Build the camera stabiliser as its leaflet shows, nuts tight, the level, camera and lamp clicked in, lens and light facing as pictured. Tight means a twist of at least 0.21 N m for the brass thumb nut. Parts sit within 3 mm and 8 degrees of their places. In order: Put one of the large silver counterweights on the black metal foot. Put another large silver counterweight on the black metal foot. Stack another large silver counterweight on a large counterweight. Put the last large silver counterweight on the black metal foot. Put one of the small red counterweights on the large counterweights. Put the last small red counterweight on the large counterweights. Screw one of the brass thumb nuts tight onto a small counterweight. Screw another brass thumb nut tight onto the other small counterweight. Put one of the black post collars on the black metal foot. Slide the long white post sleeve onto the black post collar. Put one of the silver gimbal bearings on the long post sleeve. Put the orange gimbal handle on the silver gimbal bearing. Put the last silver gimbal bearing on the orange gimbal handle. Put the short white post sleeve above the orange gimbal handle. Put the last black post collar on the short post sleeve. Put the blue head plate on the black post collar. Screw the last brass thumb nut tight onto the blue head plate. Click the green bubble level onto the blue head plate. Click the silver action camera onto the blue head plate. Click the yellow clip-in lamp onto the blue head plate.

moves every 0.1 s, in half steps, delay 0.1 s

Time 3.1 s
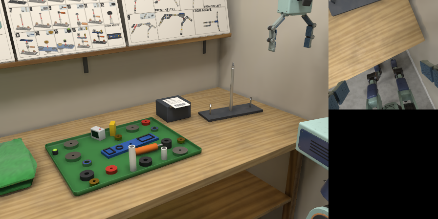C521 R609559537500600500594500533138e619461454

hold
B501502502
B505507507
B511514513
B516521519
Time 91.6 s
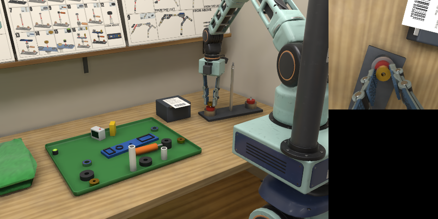C521 R548623586500600500417500556028e570501520

R500504500500592500500
R500504500500610500500
R500504500500612500500
R500504500499612498500
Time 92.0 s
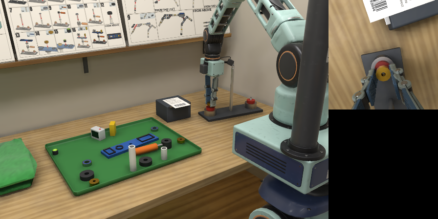C521 R548623586499600500478500597028e563500518

R500504500499612498500
R502504499500612500500
R502504499500614500500e462506489
R502502499498612499500
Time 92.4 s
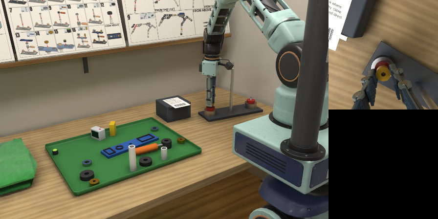C521 R548623586499600500557500582028e556501516

R500502500498612499500
R500502500500612500500
R500502500500614500500
R500502500500610500500
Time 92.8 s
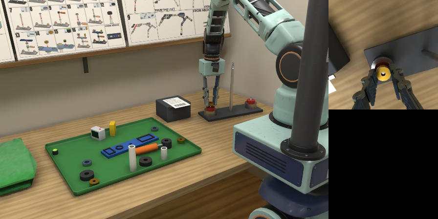C521 R548623586500600500599500512027e549503514

R500502500500612500500e461520491
R502502501500610500500
R502502501500610500500
R502502501500612500500
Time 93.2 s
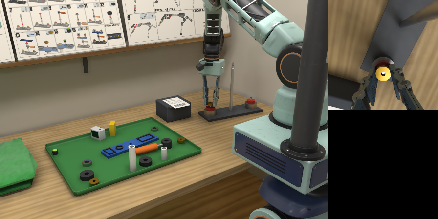C521 R548623586500600500575500434027e541507512

R501502502500610500500
R501502502500612500500
R502502501500604500500
R502502501500568500500e479516494
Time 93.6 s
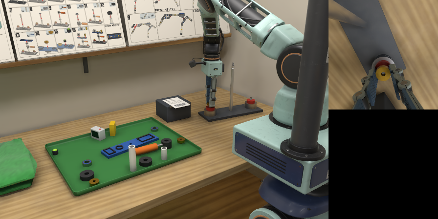C521 R548623586500600500503500400027e536511510

R502502501500530500523
hold
hold
hold
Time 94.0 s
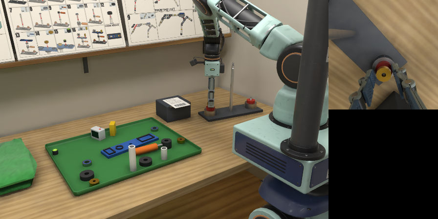C521 R548624586500600500490500401050e534512510

hold
hold
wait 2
R500500500500484500500
R500500500500462500500
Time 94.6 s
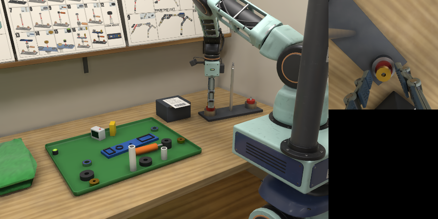C521 R548623586500600500492500400050e535512510

R502500501500432500500
R502500501500404500500
R500500500500390500500
R500498500500390500500
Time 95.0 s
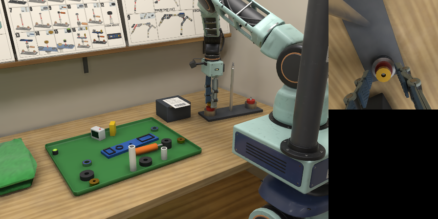C521 R548624586500600500548500412050e540508512

R500500500500390500500e523486507
R500500500500388500500
R500500500500388500500
R500500500500392500500
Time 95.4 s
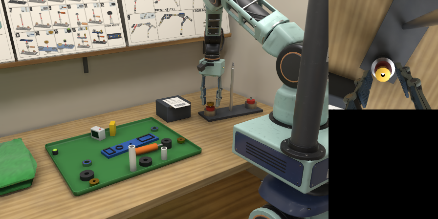C521 R548624586500600500597500477050e546505513

R498500499500390500500
R498500499500390500500
R500498500500388500500
R500500500500390500500
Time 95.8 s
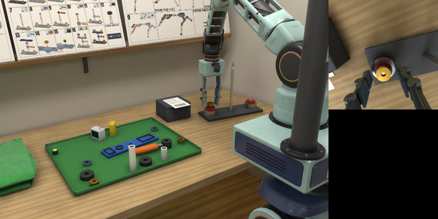C521 R548623586500600500583500556050e553502515

R500500500500390500500
R500500500500390500500e529494506
R501500498500390500500
R501500498500390500500
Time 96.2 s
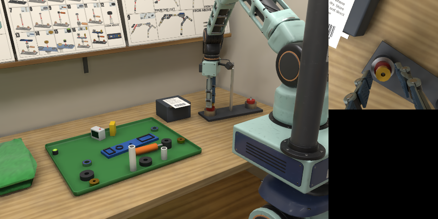C521 R548623586500600500514500599050e560501517

R500500500500390500500
R500500500500396500500
R500500500499436502500
R500500500499476502500
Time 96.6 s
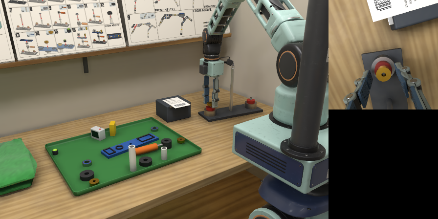C521 R548623586500600500441500580050e567501519

hold
R498500499500502500460
R500500500500502500460
R500500500500500500460
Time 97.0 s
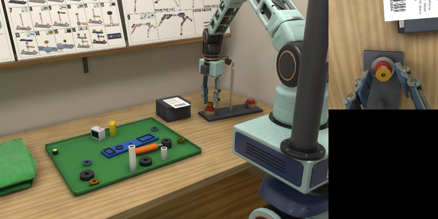C521 R548623586500600500437500578045e567501519

R500500500500500500461
hold
hold
R500500500500508500500
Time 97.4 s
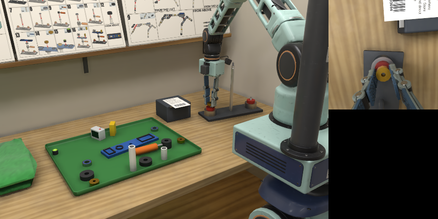C521 R548623586500600500437500578027e567501519

R500500500500548500500
R500500500500588500500e465500490
R500500500500608500500
R500500500500612500500
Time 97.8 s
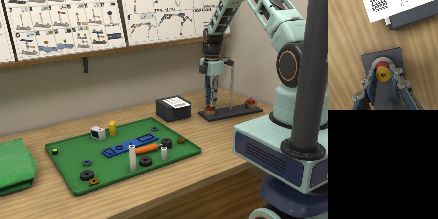C521 R548623586500600500477500597027e562501517

R500500500500610500500
R500500500498610499500
R502500501498610499500
R502500501500610500500
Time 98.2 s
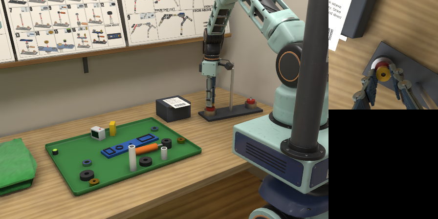C521 R548623586500600500557500582027e555502516

R502500501500610500500
R502500501498612499500
R502500501500610500500e461516491
R502500501500612500500
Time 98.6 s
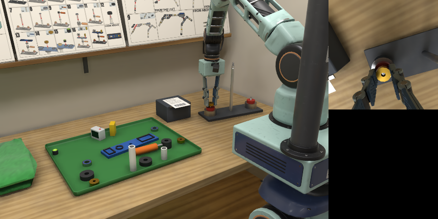C521 R548623587500600500599500512027e547504514

R500500500500610500500
R500500500500610500500
R500500500500610500500
R502500501500612500500
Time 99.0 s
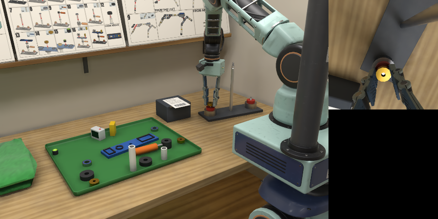C521 R548624586500600500576500435027e541508512

R502500501500612500500
R500500500500610500500e467524490
R500500500500610500500
R500498500500610500500
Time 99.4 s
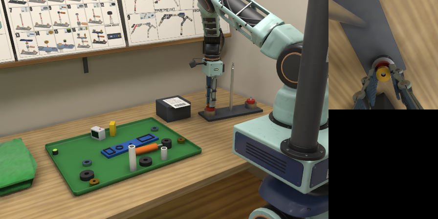C521 R548624586500600500502500400027e534512510

R500498500500610500500
R502498501500604500500
R501498502500570500500
R501498502500528500523
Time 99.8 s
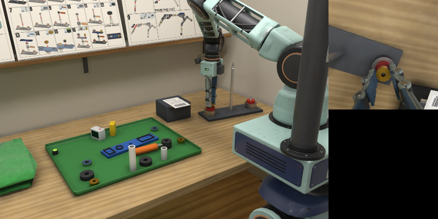C521 R548624586500600500431500427027e530516509

R501498502500508500500
hold
hold
hold
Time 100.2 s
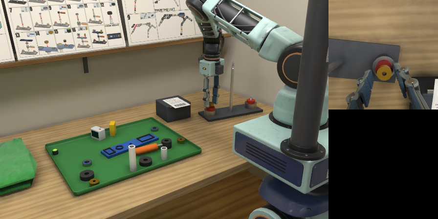C521 R548623587500600500426500432050e530516509

R501502498
hold
hold
hold
R500500500500484500500
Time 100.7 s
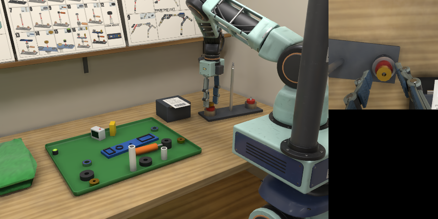C521 R548623586500600500427500432050e530516509

R500500500500462500500e502498501
R500500500500432500500
R498500499500404500500
R500500500500394500500
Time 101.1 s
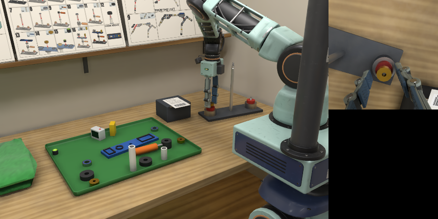C521 R548624586500600500458500409050e533514509

R500500500500392500500
R500500500500390500500
R500498500500390500500e523482507
R500498500500390500500
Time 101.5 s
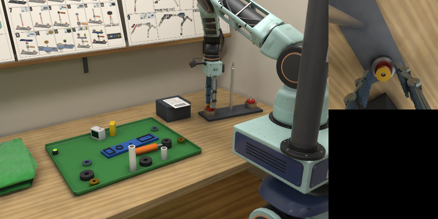C521 R548624586500600500538500407050e538509511

R500500500500392500500
R500500500500392500500
R500500500500390500500
R500500500500390500500
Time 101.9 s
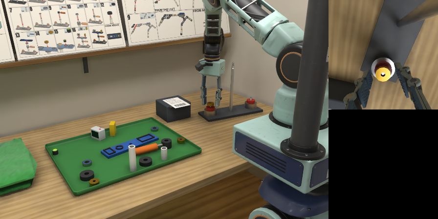C521 R548623586500600500594500465050e545505513

R499500502500390500500
R500500500500392500500e525490507
R498500499500392500500
R498500499500390500500
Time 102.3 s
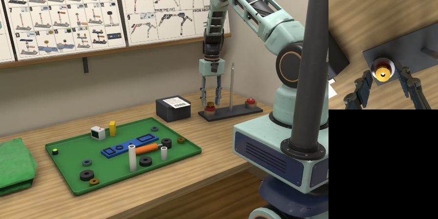C521 R548624586500600500589500546050e551503515

R500500500500392500500
R501500498500392500500
R501500498500390500500
R500500500500390500500
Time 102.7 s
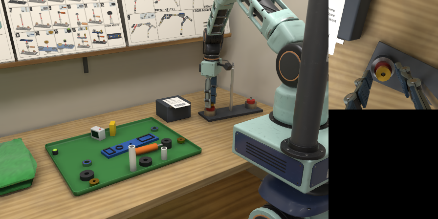C521 R548624586500600500527500596050e559501517

R500500500500390500500
R500500500500390500500e529498506
R500500500500400500500
R500500500500436500500
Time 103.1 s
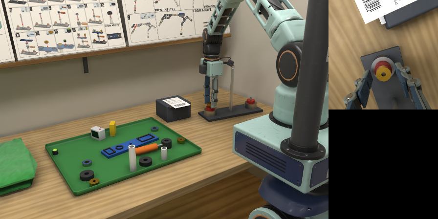C521 R548623586501600500448500585050e566501519

hold
hold
R498500499499500502460
R500500500499500502460
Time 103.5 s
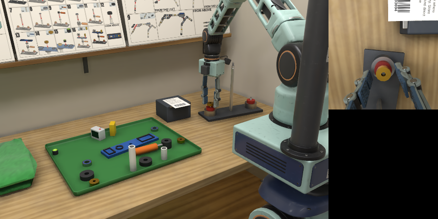C521 R548623586500600500433500574050e567501519

R500500500500500500460
R500500500500500500460
R500500500500500500467
R500500500
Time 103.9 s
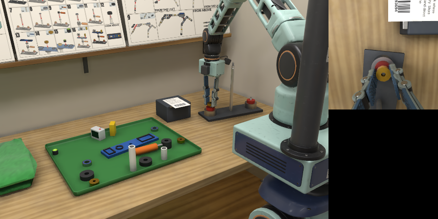C521 R548623586500600500432500574028e567501519

R500500500500508500500
R500500500500548500500
R500500500500588500500
R500500500500608500500
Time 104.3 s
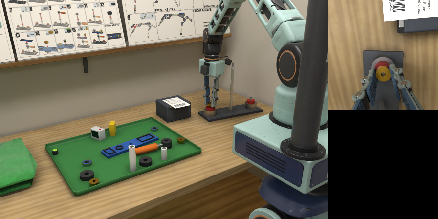C521 R548623586500600500452500588027e564500518

R500500500500612500500
R500500500498610499500
R500500500498610499500e459508490
R500500500500610500500
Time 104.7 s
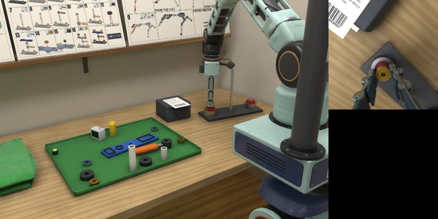C521 R548623586500600500533500594027e556501516

R502500501500612500500
R502500501498610499500
R502500501500610500500
R502500501500610500500
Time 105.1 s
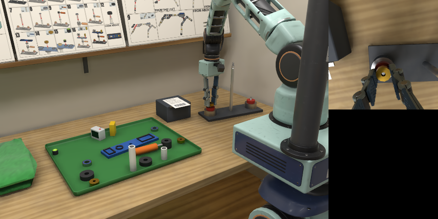C521 R548624586500600500592500538027e549503514

R502500501500610500500
R502500501500612500500e465516490
R502498501500612500500
R502498499500612500500
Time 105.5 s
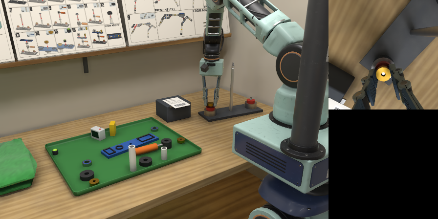C521 R548624586500600500591500458027e542507512

R502498499500612500500
R502498501500610500500
R502498501500602500500e472520490
R502498501500568500500
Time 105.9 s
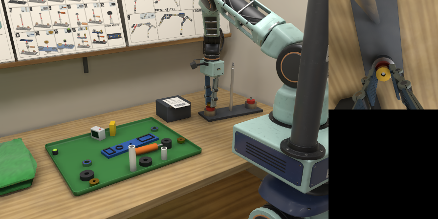C521 R548624586500600500530500405027e536511511

R500498500500530500523
R500498500500508500500
hold
R501500498500500500500
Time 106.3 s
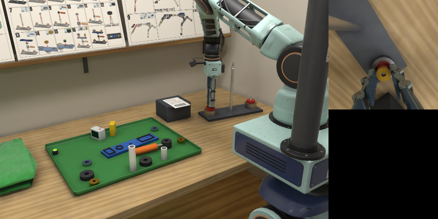C521 R548623586500600500507500400039e535511510

hold
hold
hold
hold
R500500500500484500500
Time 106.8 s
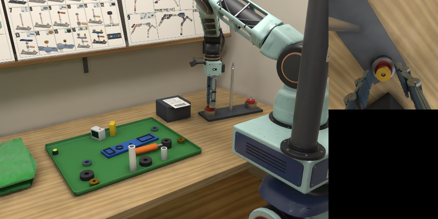C521 R548623586500600500507500400050e535511510

R500500500500462500500
R499500502500430500500
R499500502501404498500
R500500500500392500500
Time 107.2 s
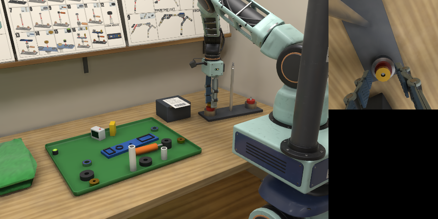C521 R548623586500600500545500411050e539509511

R500500500500390500500e525484507
R500500500500390500500
R498500499500390500500
R500500500500390500500
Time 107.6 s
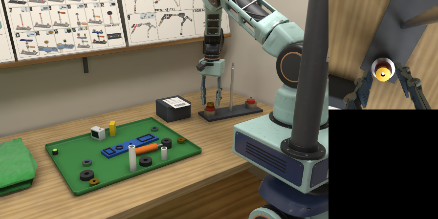C521 R548624586500600500596500474050e545505513

R500500500500390500500
R500500500500390500500
R500500500500390500500
R500500500500390500500e527492506
